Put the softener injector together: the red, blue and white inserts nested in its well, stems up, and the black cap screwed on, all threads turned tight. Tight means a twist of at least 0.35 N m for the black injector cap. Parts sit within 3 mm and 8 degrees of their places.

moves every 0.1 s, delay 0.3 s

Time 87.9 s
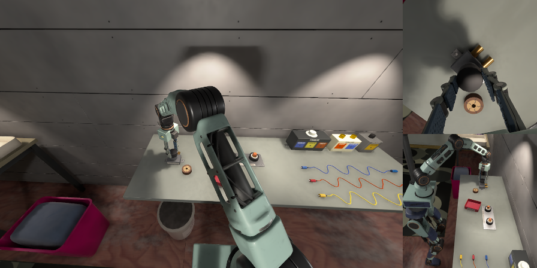C541 R454650386501600501569499572050e492541317

R499501501500555500500e485503492
R499501501500554500500
R499501501500555500500
R500501501500554500500
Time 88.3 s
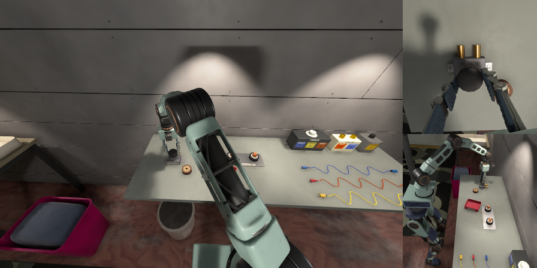C541 R454650386501600500600499498050e487542314

R500501501500554499500
R500501500500555499500
R500501500500555499500
R500502500499554499500
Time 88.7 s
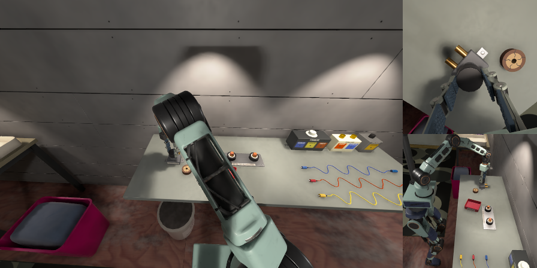C541 R454650386500600500573500432050e483543312

R500502500499555499500
R500502500499553499500
R500502500499554499500e485511494
R500502500498554499500
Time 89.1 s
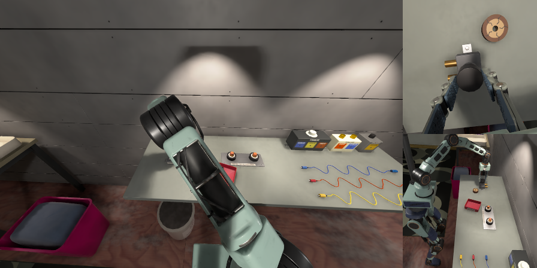C541 R454650386499600501487501401050e476545308

R500502500498554500500
R500502500499545500500
R500502499499525500500
hold
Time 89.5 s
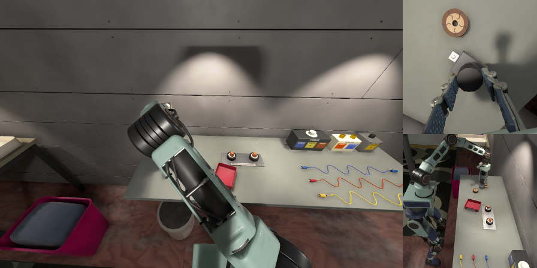C541 R454650386500600500419501442050e471549305

hold
R500501499499500500513
hold
R499501500
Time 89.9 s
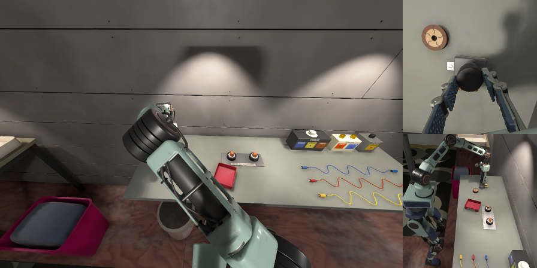C541 R454650386500600500404500471050e469550305

hold
R500500500500498500500
R501500500500482501500
R501500500500461501500
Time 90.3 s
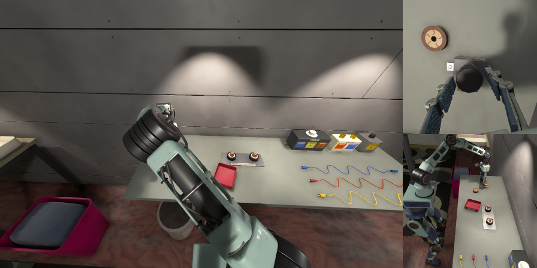C541 R454650386500600500404500471063e469550305

R501500500501451500500
R499499500501447500500
R500500500500448501500
R500500500500448501500
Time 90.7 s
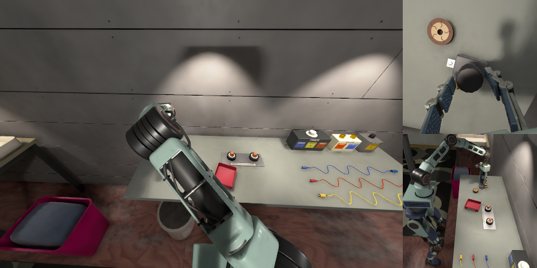C541 R454650386500600500423500437063e472547306

R500500500500447500500e509495505
R500500500500447500500
R499500500500448501500
R500499500500448501500
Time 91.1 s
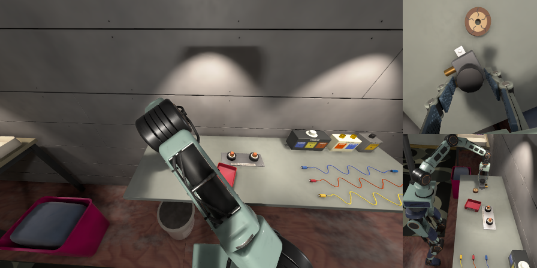C541 R454650386500600500481500402064e476545308

R500499500500448501500
R500500500500448500500
R500500500500448500500
R500500500500447501500
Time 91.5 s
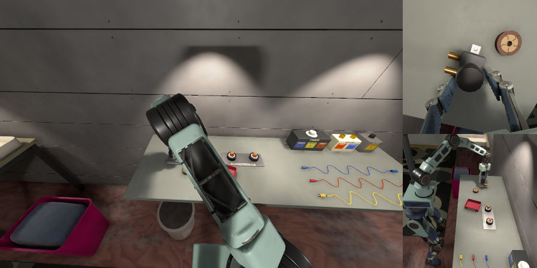C541 R454650386500600500565500424063e483543312

R501500500500447501500
R501500500500448501500
R499500500500448501500e509500505
R500500500500448500500
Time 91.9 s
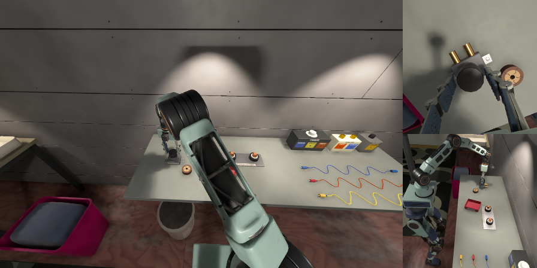C541 R454650386500600500599500484063e487542314

R500500500500447500500
R500499501500447501500
R500500500500449501500
R500500500501448500500
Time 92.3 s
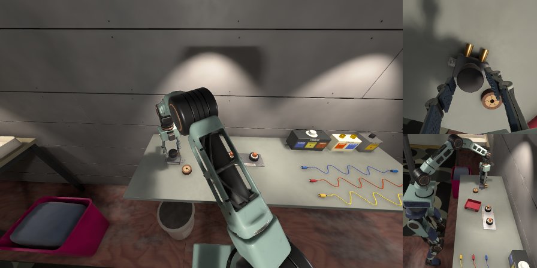C541 R454650386500600500574500567063e493541318

R500500500501447500500
R500500500500447501500
R501500500499447501500
R500500500500448500500
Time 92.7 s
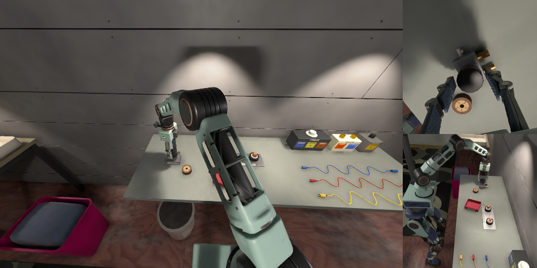C541 R454650386501600500504500600063e498541321

R500500500500448500500
R500500499500448501500
R500500500500448501500
R500500500500449501500
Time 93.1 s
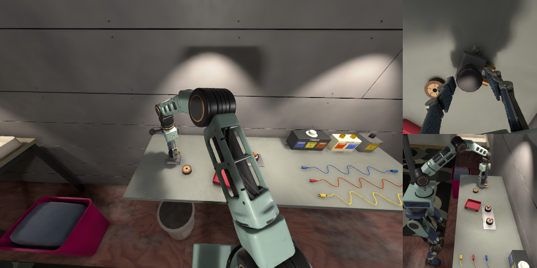C541 R454650386500600500431500573063e503543324

R500500501500466500500
R500500501500487500500
hold
R500500499
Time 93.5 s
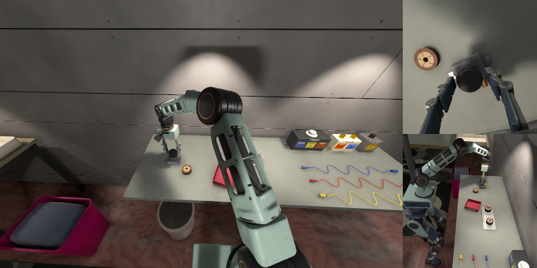C541 R454650386500600500400500506063e508545327

hold
R500500500500500500473
hold
hold
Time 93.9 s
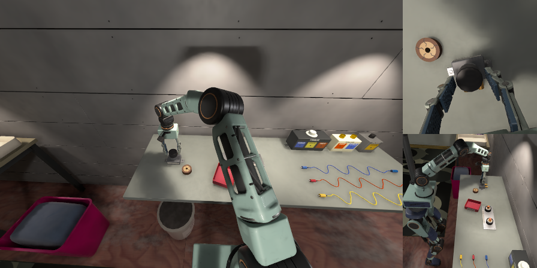C541 R454650386500600500400500500063e508545327

hold
hold
hold
R500500500500502500500
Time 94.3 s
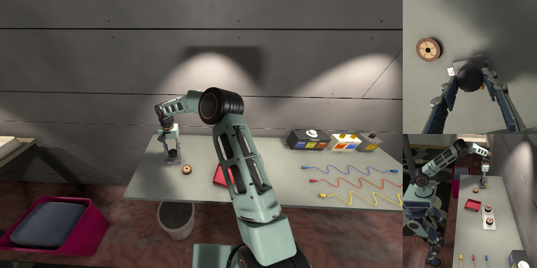C541 R454650386500600500400500500051e508545327

R500500500500519500500
R500501500500541500500
R499501500500552500500
R499501500500555499500
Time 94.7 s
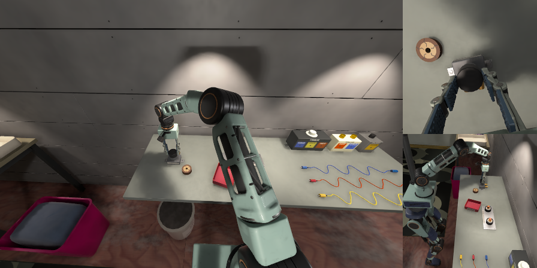C541 R454650386500600500400500501050e508545327

R499501500500554499500
R499501500500555499500
R499501500499555499500
R499501500499554499500
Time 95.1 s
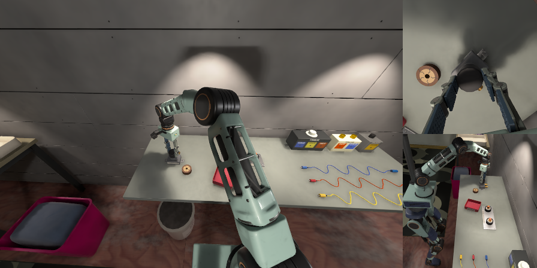C541 R454650386500600500432500573050e503542323

R499501500499554499500e482500491
R499501500499555499500
R499501500498555499500
R499501500498555499500
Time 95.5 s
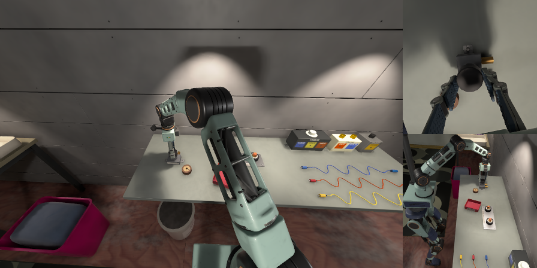C541 R454650386499600501508499600050e497541320

R499501500499554500500
R499501500499555500500
R499501500499556500500
R499501500499555500500
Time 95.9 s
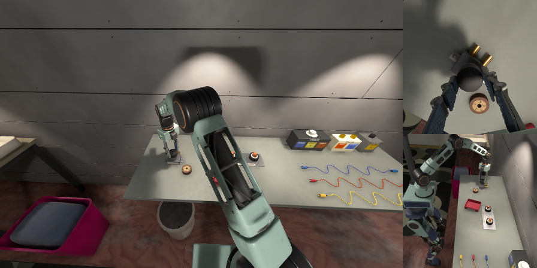C541 R454650386500600501572499569050e492541317

R499501500499555500500
R499502500500555500500
R500502500500555500500
R500502500500555500500
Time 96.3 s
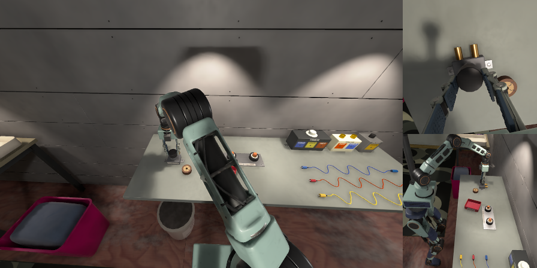C541 R454650386500600500599500483050e485542313

R500502500500555500500
R500502500499555499500
R500502500499555499500
R500502500499554499500
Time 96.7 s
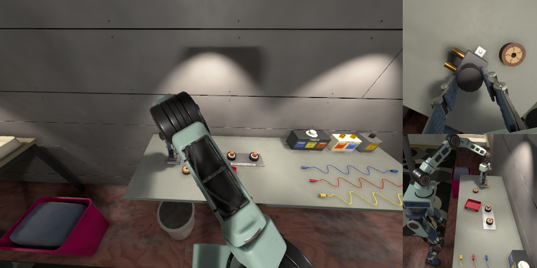C541 R454650386500600500554500416050e480543310

R500502500499555499500e484509493
R500502500499554499500
R500502500499545499500
R500502500498534500500
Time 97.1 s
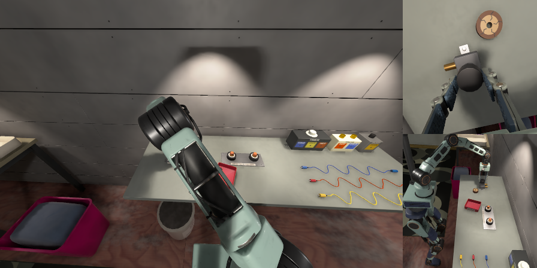C541 R454650386500600501483501401050e476545308

R500502500499525500500
R500502500499519500500
R500502500499512500500
hold
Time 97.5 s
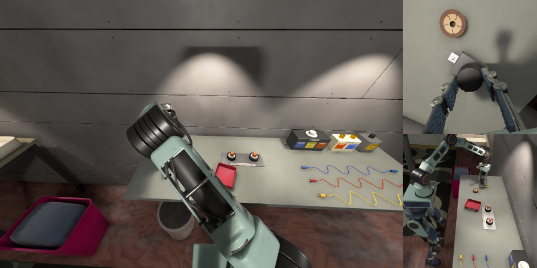C541 R454651386500600501425501434050e471548306

R500502499
hold
R500502499499502500518
hold
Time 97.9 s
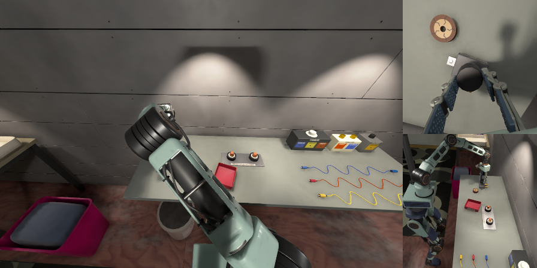C541 R454651386500600501415501447050e470549305

R500501499
hold
R501499500
R501494500
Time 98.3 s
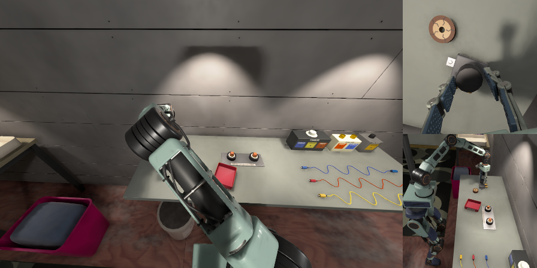C541 R454651386500600500415500448066e470549305

R500485500
R500471500
R500461500
R500464500
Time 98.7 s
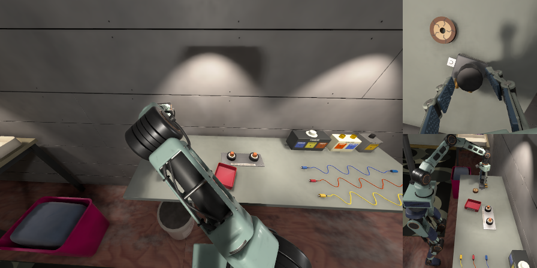C541 R454649386500600500414500448068e471549305

R500475500
R500487501
hold
R500500500
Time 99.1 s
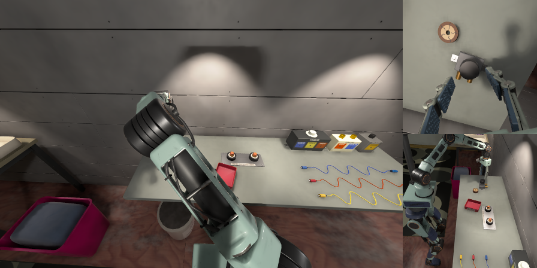C541 R454633386500600500414500448068e474542303

hold
hold
hold
hold
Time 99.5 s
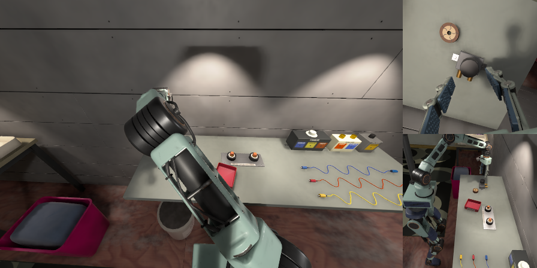C541 R454632386500600500414500448068e474542303

hold
hold
hold
hold
